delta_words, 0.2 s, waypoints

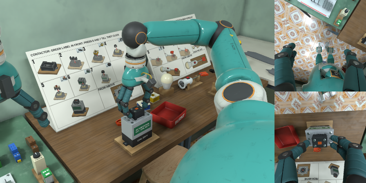R -9 424 665, 0 100 0, -76 0 -65, 56, tips 0 -37 146, 12 35 147, -12 35 147. L -221 280 332, 0 100 0, 47 0 89, 126, tips 0 75 145, 12 -74 147, -12 -74 147. Base. Camera 557, -1 48 88, 100 1 0

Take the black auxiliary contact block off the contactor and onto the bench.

R down 9 tipaway 0 open 1t500500500i500500500m500500500 L right 0 B500500500
